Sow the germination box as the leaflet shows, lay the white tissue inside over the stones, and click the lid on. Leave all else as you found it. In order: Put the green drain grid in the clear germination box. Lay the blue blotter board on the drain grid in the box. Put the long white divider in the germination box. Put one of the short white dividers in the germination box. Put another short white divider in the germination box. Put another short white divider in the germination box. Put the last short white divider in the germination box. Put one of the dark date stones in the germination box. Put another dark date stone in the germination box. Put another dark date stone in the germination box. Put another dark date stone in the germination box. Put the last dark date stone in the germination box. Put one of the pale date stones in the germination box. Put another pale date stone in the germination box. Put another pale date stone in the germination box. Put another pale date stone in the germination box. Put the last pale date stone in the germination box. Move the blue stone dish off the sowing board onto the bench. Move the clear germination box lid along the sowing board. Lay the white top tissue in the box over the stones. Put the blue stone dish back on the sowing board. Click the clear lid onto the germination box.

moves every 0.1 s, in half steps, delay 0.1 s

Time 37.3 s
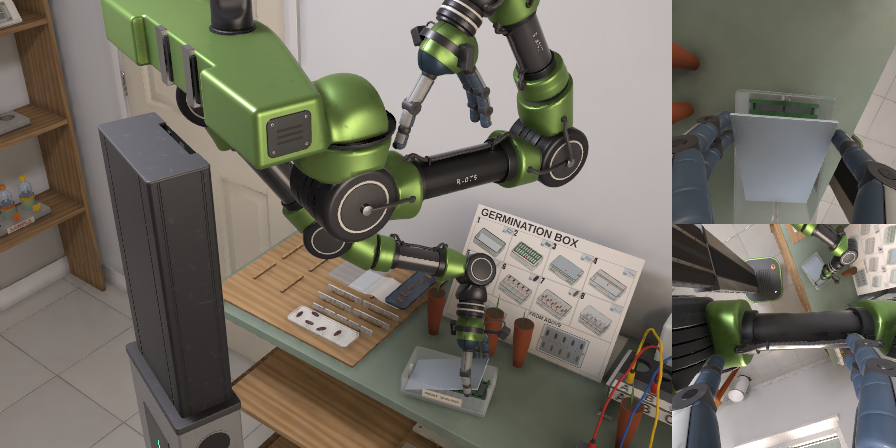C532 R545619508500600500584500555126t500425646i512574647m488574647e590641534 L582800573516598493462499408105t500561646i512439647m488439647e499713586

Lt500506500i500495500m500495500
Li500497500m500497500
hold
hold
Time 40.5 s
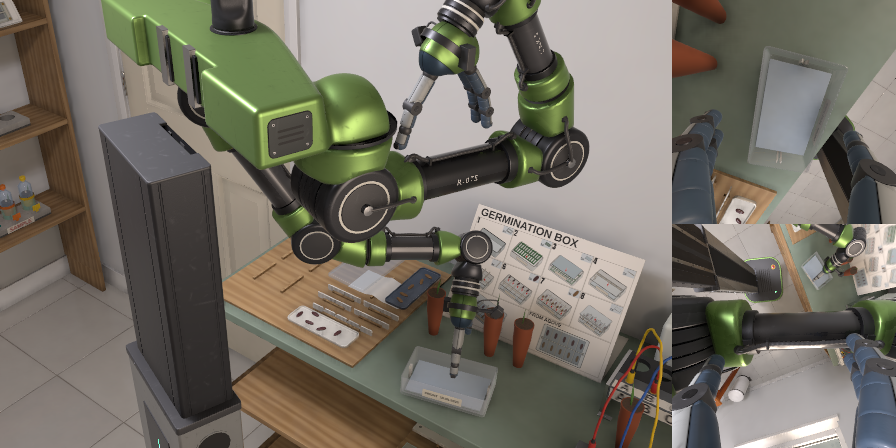C532 R545619507500600500584500555126t500425646i512574647m488574647e590641534 L572788582500600499478499402126t500575646i512426647m488426647e490718587

L388472613498420504500
L388482615500420504500
L394494610500422504500
L403502600500430504500
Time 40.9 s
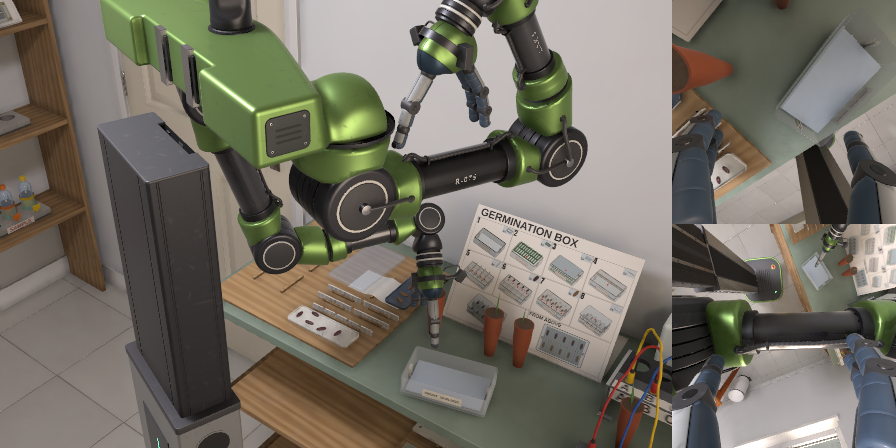C532 R544619508500600500584500555126t500425646i512574647m488574647e590641534 L552783603499600498527498404126t500575646i512426647m488426647e465727589

L422506580500444502500
L442506559500458502500
L467504535502476502500
hold
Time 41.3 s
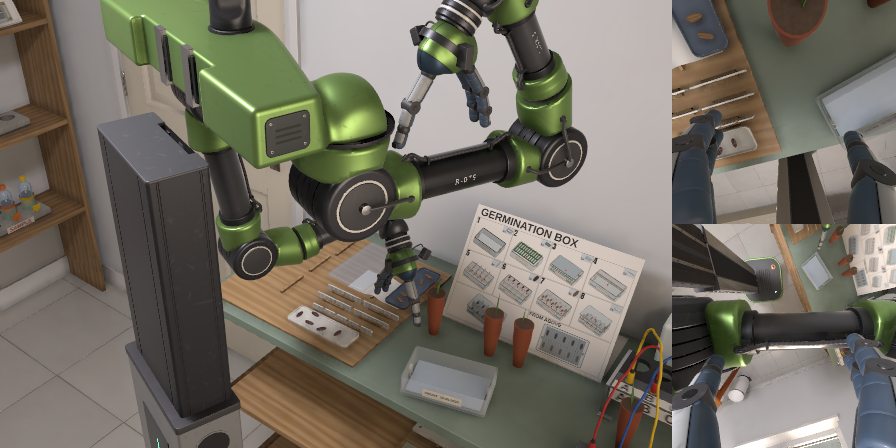C532 R544619508500600500584500555126t500425646i512574647m488574647e590641534 L541784615499600497554498416126t500575646i512426647m488426647e457728587

hold
hold
hold
hold
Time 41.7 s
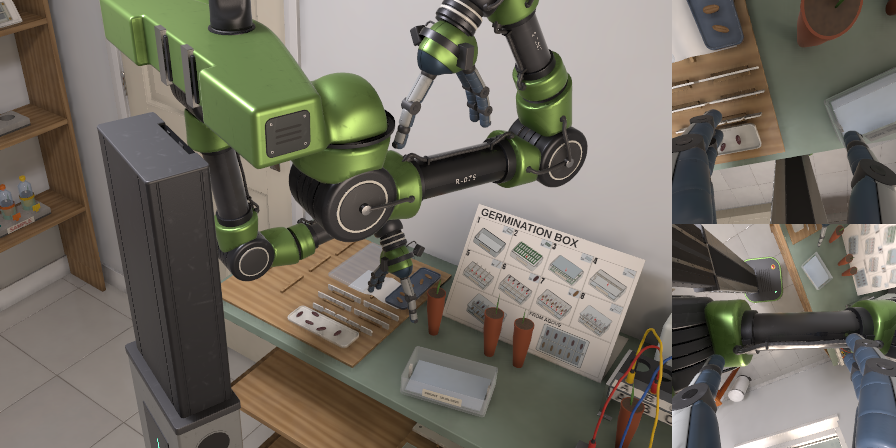C532 R544619508500600500584500555126t500425646i512574647m488574647e590641534 L539784617498600497558499418126t500575646i512426647m488426647e456728587

hold
hold
L500500498
hold
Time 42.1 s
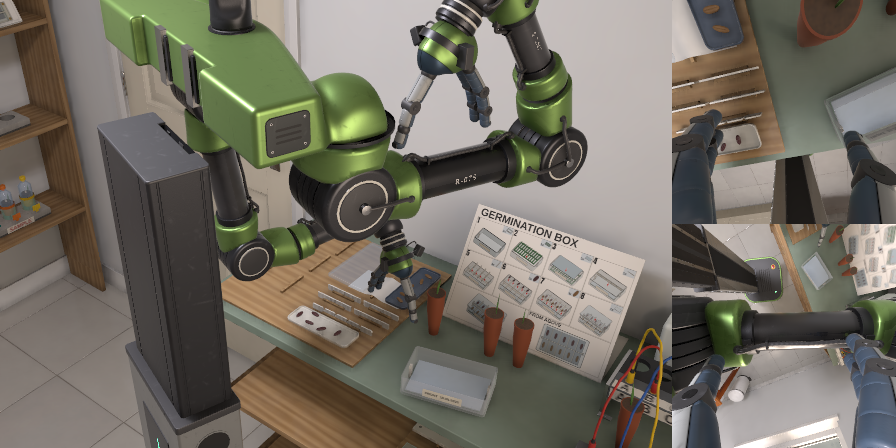C532 R544619508500600500584500555126t500425646i512574647m488574647e590641534 L539784617498600498558499418126t500575646i512426647m488426647e456728587

L500500498
hold
hold
L498498498t500491500i500508500m500509500
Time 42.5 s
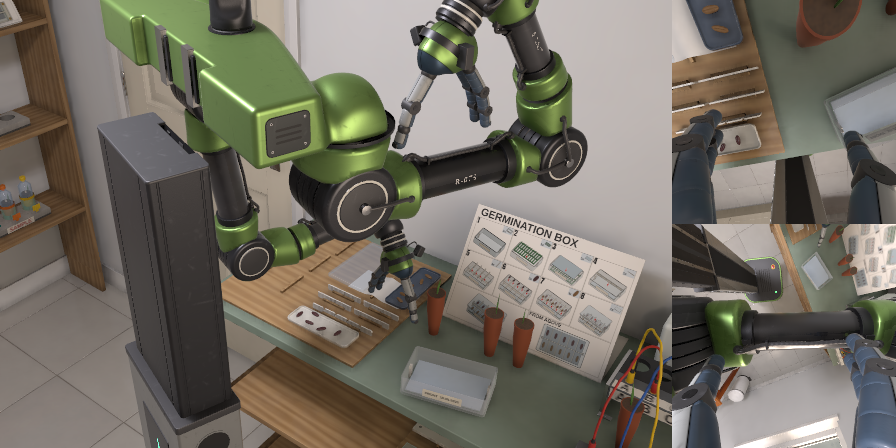C532 R544619508500600500584500555126t500425646i512574647m488574647e590641534 L539784617498600498558499418126t500575646i512426647m488426647e456728587

L498496498t500488500i500512500m500512500
Lt500489499
Lt500490499i500510499m500510499
Lt500489499i500510499m500510499
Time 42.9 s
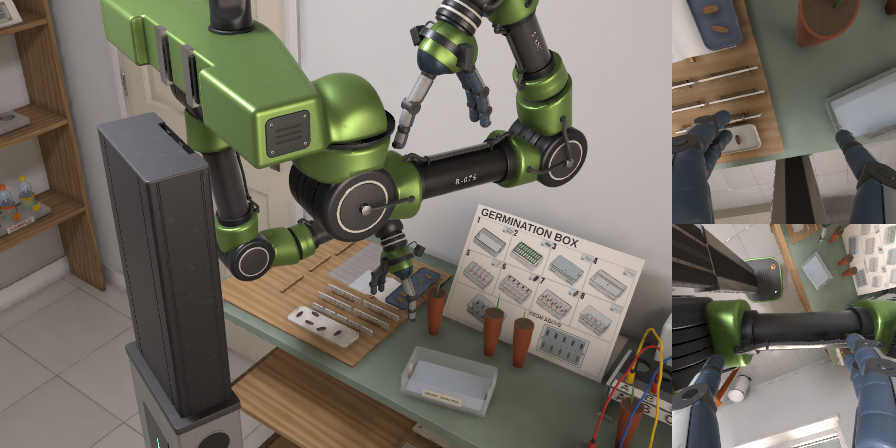C532 R544619508500600500584500555126t500425646i512574647m488574647e590641534 L539784617498600498558499418110t500564646i512437647m488437647e456728587

Lt500487500i500511499m500511499
L498498500t500487500i500512500m500512500
Lt500487500i500513500m500513500
Lt500487500i500513500m500513500 B500499500
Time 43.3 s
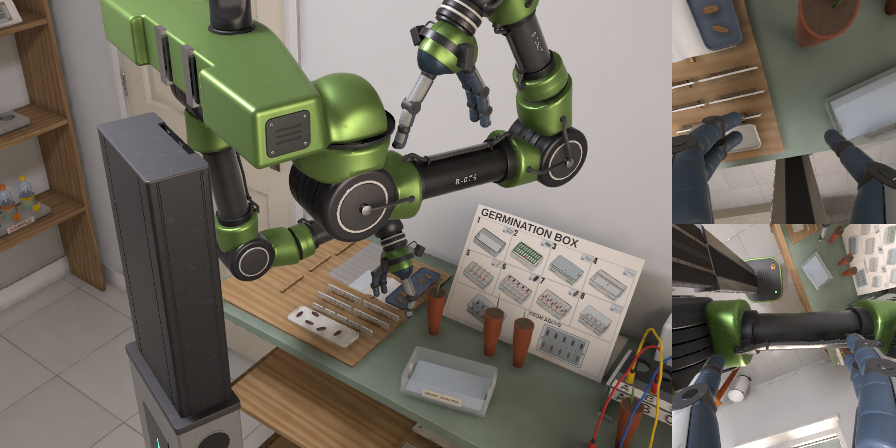C532 R544619508500600500584500555126t500425646i512574647m488574647e590641534 L539784617498600498558499418085t500551645i512449646m488449646e456728587

Lt500487500i500512500m500512500 B500492500
Lt500488500i500512500m500512500 B501482500
Lt500488500i500512500m500512500 B501470500
Lt500488500i500512500m500512500 B501459499
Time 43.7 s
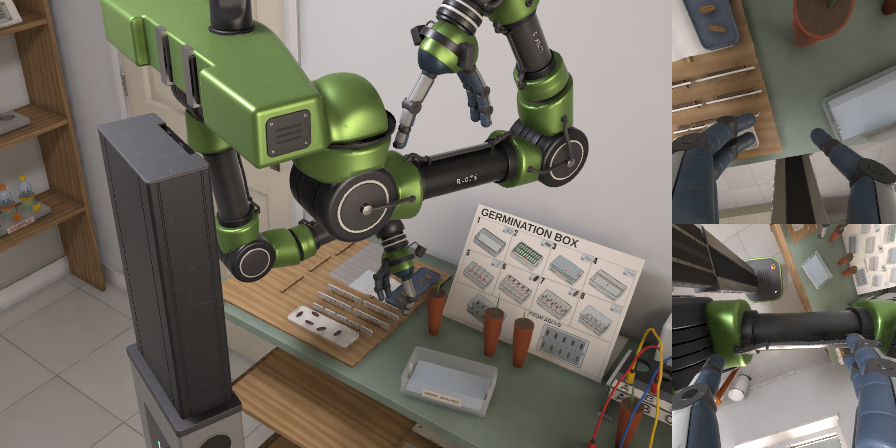C532 R546619506500600499584500555126t500425646i512574647m488574647e594641529 L541784614498600497558499418052t500534645i512465646m488465646e460728581

Lt500488500i500512500m500512500 B501450499
Lt500488500i500512500m500512500 B502444499
Lt500490500i500512500m500512500 B502440499
Lt500495500i500505500m500505500 B501438499
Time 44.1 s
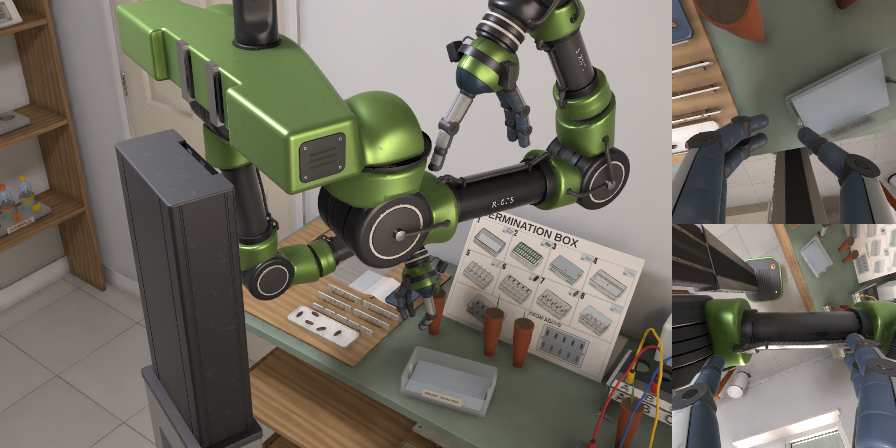C532 R558619488500600500584500554126t500425646i512574647m488574647e604641514 L553784597498600498557499418027t500522645i512477647m488477647e470728568

Lt500497500i500505500m500505500 B501439499
R492498503 Lt500498499i500502499m500502499 B501442499
Lt500499500i500501500m500501500 B502447499
Lt500497499i500502499m500502499 B501454499
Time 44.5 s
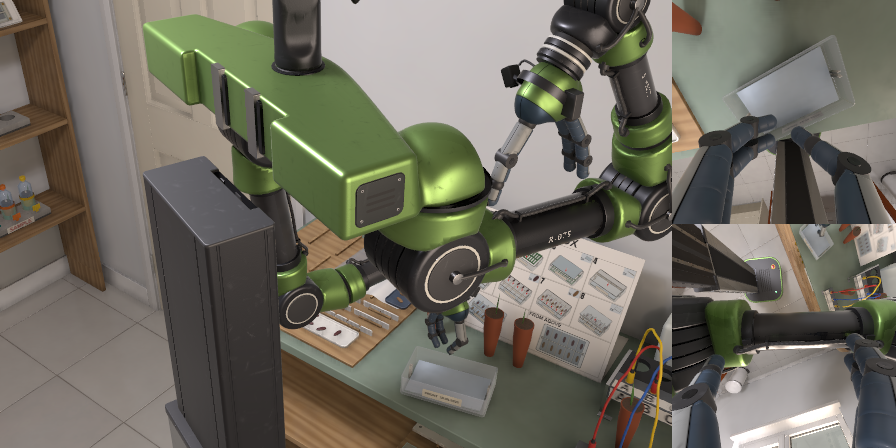C532 R572619467500600500584500554126t500425646i512574647m488574647e617641493 L567784576498600498557499418015t500516645i512484646m488484646e484728546

Lt500492497i500506498m500506498 B501464499
Lt500501500i500500501m500500501 B501474499
Lt500499500i500501500m500501500 B501486500
L492500507t500504502i500497501m500497501
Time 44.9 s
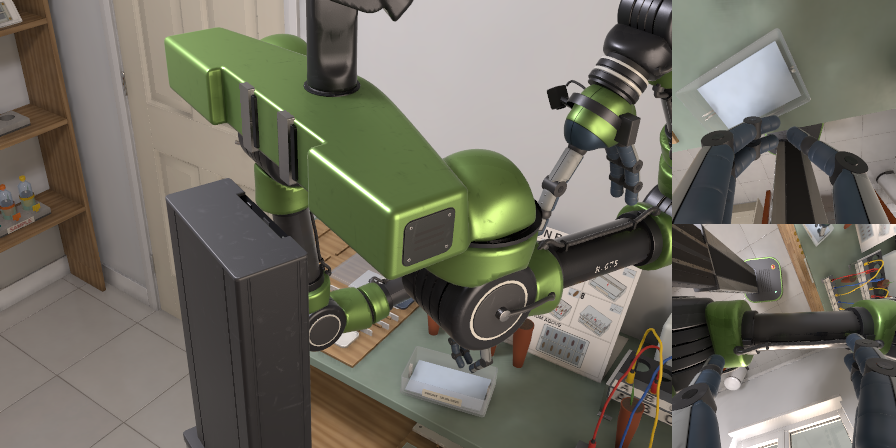C532 R582619452500600500584500554126t500425646i512574647m488574647e626641480 L577784561498600498557500418006t500511643i512488645m488488645e493728533

Li500499500m500499500
hold
hold
hold
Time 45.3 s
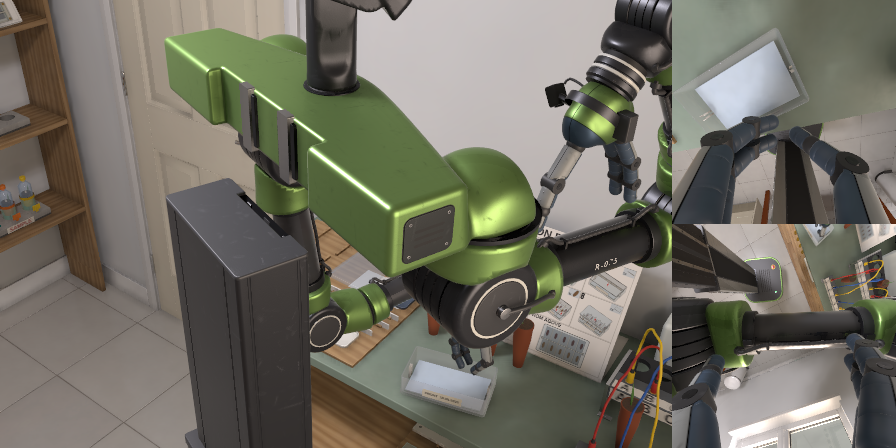C532 R581619454500600500584500554126t500425646i512574647m488574647e627641480 L576784562498600497557499418012t500515645i512486646m488486646e494728532

hold
hold
hold
hold
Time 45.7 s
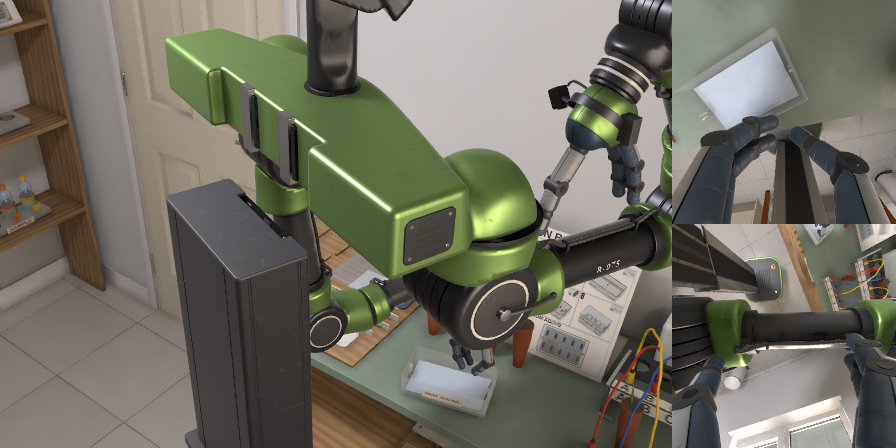C532 R582619452500600500584500554126t500425646i512574647m488574647e627641479 L577784561498600498557499418012t500515645i512486646m488486646e494728532

hold
hold
hold
hold
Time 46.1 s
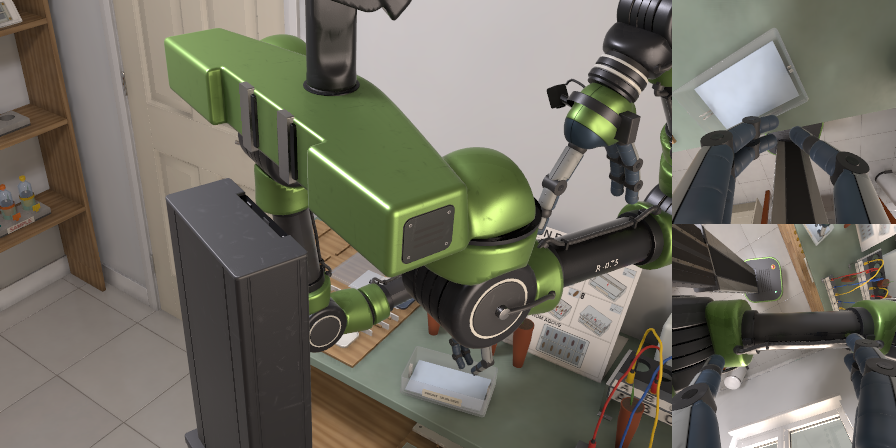C532 R581619453500600500584500554126t500425646i512574647m488574647e627641479 L577784562498600498557499418012t500515645i512486646m488486646e494728532

L487500511500490500500
L472504528500480500500
L448508554500462502500
L427514574500448502500
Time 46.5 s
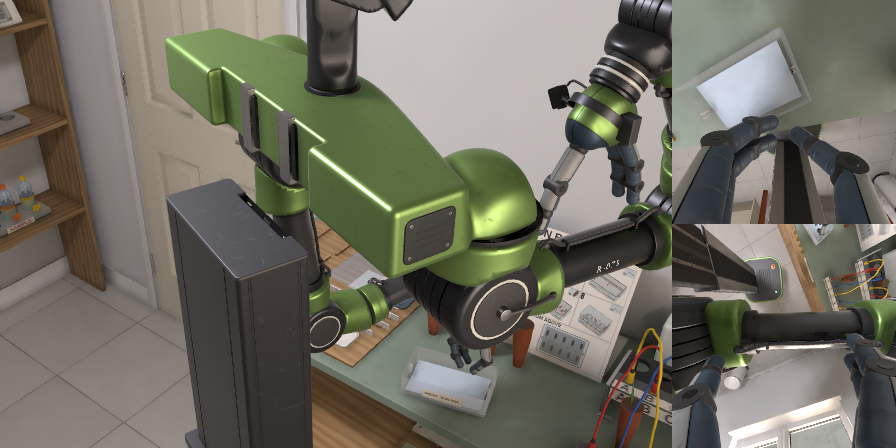C532 R582619452500600500584500554126t500425646i512574647m488574647e627641479 L575784564498600497562499422012t500515645i512486646m488486646e492728531

L409516593500436504500
L400518602500428504500
L394518608502424504500
L394520610502422504500
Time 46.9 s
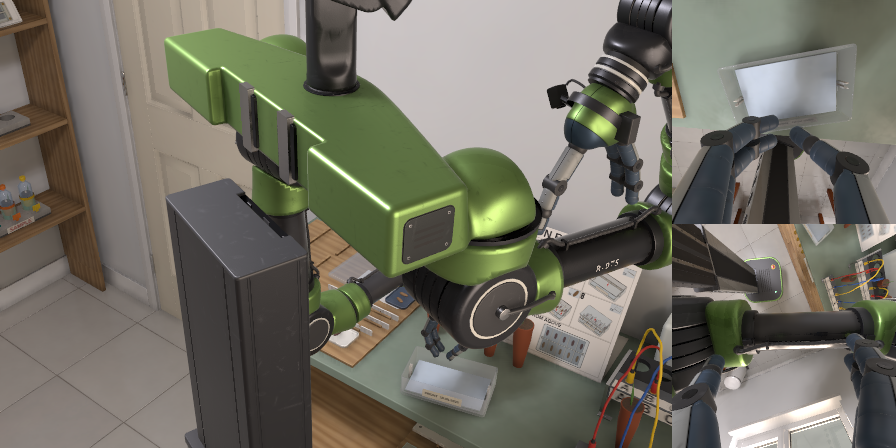C532 R581619453500600500584500554126t500425646i512574647m488574647e627641479 L560787579497600496586500449012t500515645i512486646m488486646e486728528

L392520613502420506500
L392520613502420506500
L392520613502420506500
L392520613502422506500
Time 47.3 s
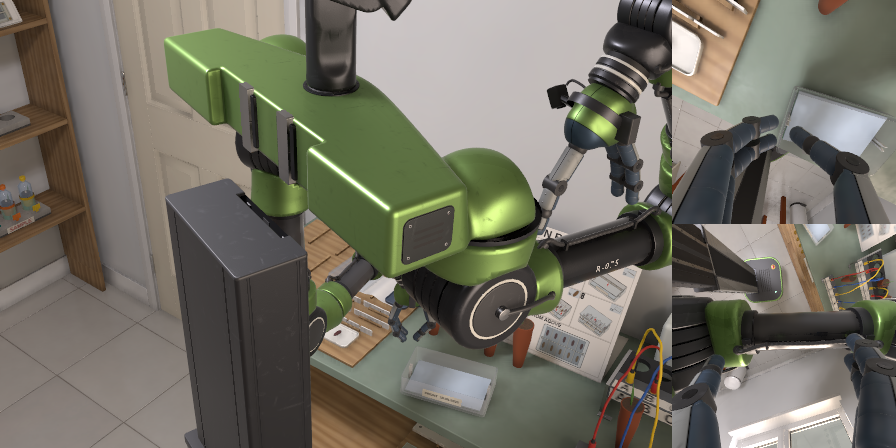C532 R582619453500600500584500554126t500425646i512574647m488574647e627641479 L545790595497600495599502486012t500515645i512486646m488486646e485728527

L392520613503422508500
L390518613503422508500
L392518613505420508500
L392518611505422508500
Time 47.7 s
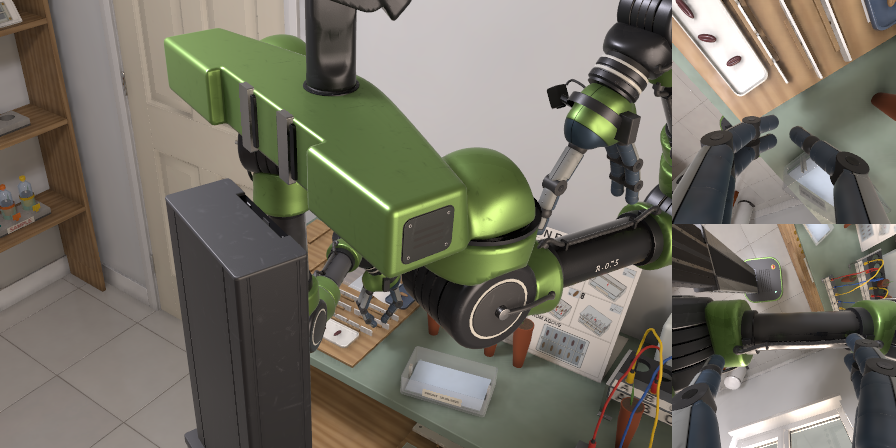C532 R581619453500600500584500554126t500425646i512574647m488574647e627641479 L528793614496600493595506530012t500515645i512486646m488486646e486728530

L400518606505426508500
L409516595503432508500
L428512576502446506500
L446506556502460506500
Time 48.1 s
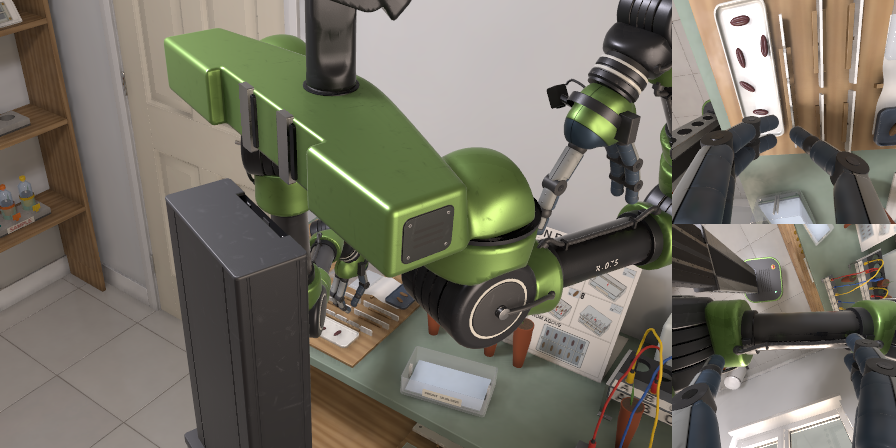C532 R581619453500600500584500554126t500425646i512574647m488574647e627641479 L511797632496600493573508567012t500515645i512486646m488486646e487728539

L468502533
L485500515502490502500
hold
L498498498
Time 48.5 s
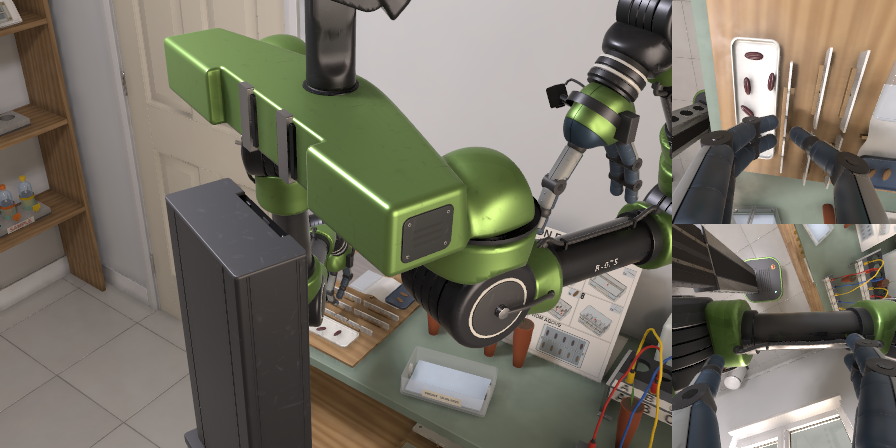C532 R581619453500600500584500554126t500425646i512574647m488574647e627641479 L504798639495600492560509579012t500515645i512486646m488486646e487727544

hold
hold
hold
L506514494t500498500i500502500m500503500
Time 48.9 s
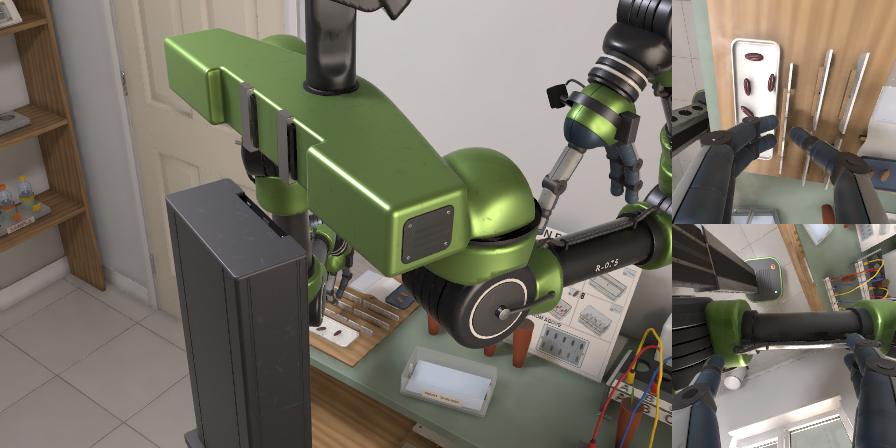C532 R581619453500600500584500554126t500425646i512574647m488574647e627641479 L504798639495600493560509579012t500515645i512486646m488486646e487727544

L513528487t500497499m500502500
L521546480t500498500
L522554478502500500500t500496498i500502499m500502499
L517554483t500492497i500506498m500506498
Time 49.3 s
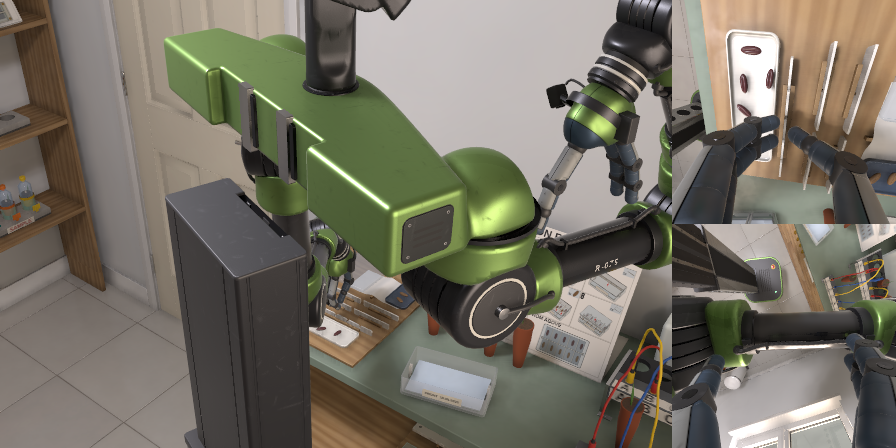C532 R581619453500600500584500554126t500425646i512574647m488574647e627641479 L506802638495600493560509579008t500513645i512487646m488487646e487727544

L509544487t500499500i500501500m500501500
L504526494t500497499i500503499m500503499
Lt500505503i500498502m500498502
Lt500504502m500498501
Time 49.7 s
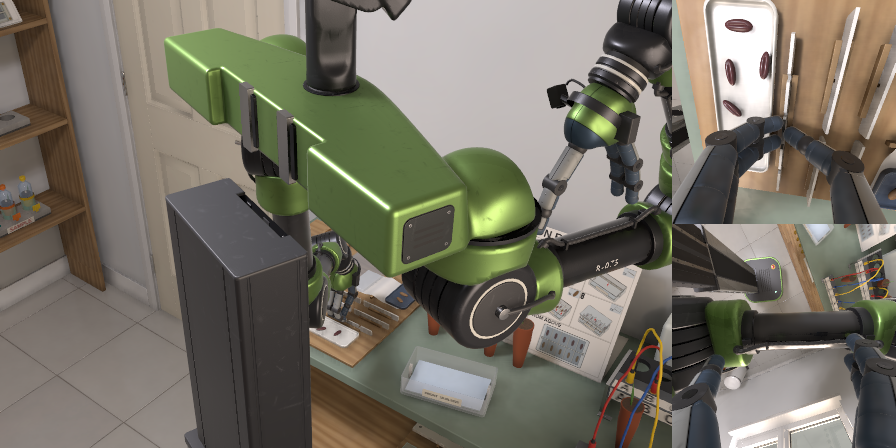C532 R582619453500600500584500554126t500425646i512574647m488574647e627641479 L508810636495600493560509579001t500509644i512490645m488490645e488727544

L500500498t500505502i500498501
hold
Lt500501500
hold
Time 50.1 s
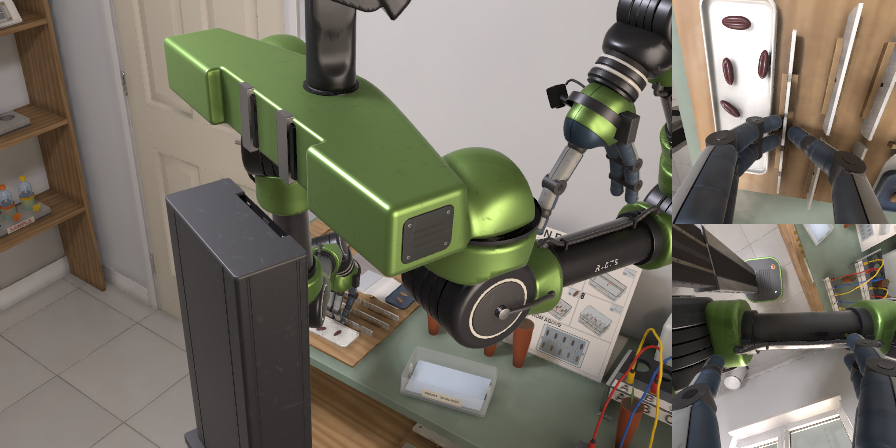C532 R581619453500600500584500554126t500425646i512574647m488574647e627641479 L508810636495600493560508579007t500513646i512489646m488489646e488727544

Lt500495500i500503501m500503501
Lt500495500i500504500m500504500
Lt500495500i500505500m500505500
Lt500495500i500506500m500506500
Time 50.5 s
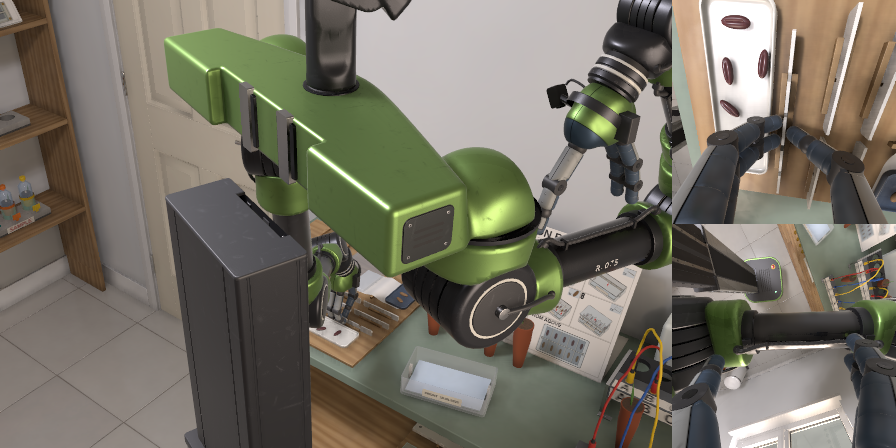C532 R581619453500600500584500554126t500425646i512574647m488574647e627641479 L508810636495600493560508579003t500511646i512490647m488490647e488727544

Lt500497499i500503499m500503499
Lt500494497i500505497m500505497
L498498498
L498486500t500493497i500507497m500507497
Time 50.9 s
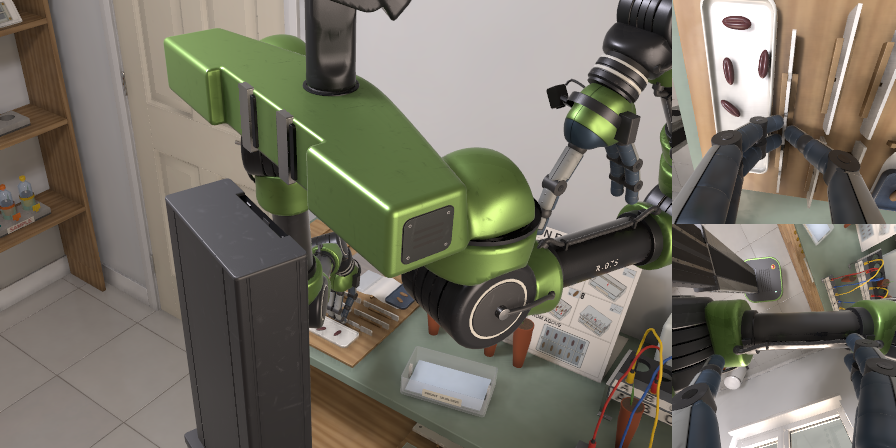C532 R581619453500600500584500554126t500425646i512574647m488574647e627641479 L508810636495600494560508579000t500509646i512491647m488491647e488727544

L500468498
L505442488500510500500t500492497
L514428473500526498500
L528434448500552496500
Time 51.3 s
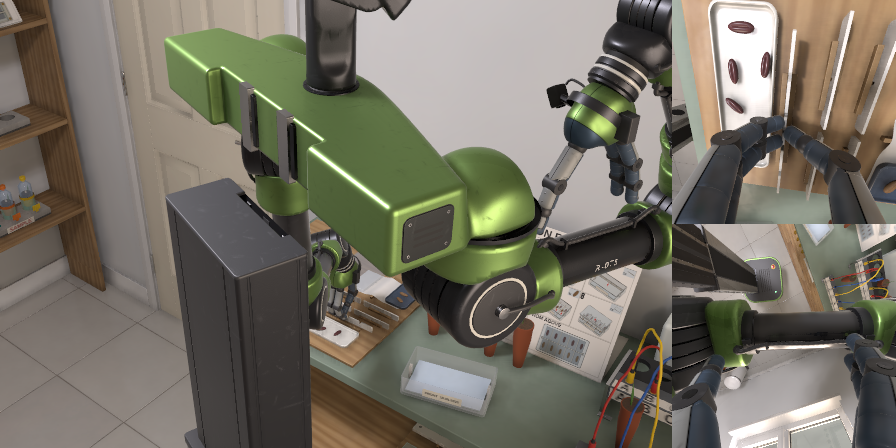C532 R581619453500600500584500554126t500425646i512574647m488574647e627641479 L508806636495600494561508579000t500508645i512492647m488492647e488727542

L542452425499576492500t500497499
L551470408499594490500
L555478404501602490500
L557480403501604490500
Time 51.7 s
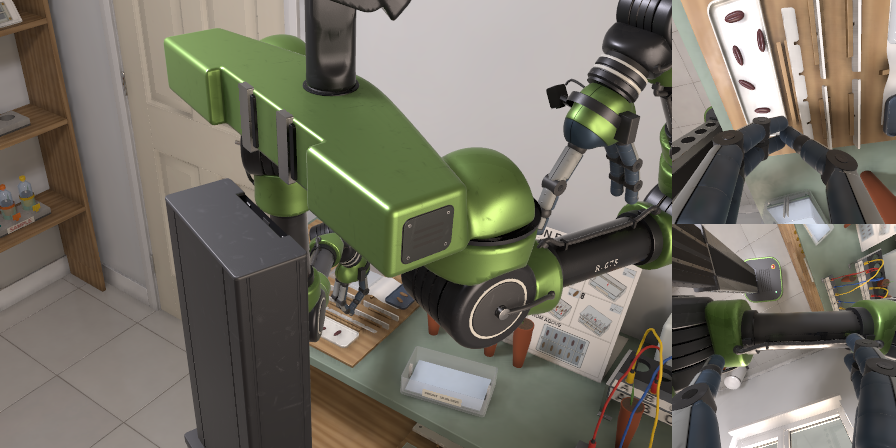C532 R581619453500600500584500554126t500425646i512574647m488574647e627641479 L515797623496600496589505545000t500504644i512495646m488495646e486728532

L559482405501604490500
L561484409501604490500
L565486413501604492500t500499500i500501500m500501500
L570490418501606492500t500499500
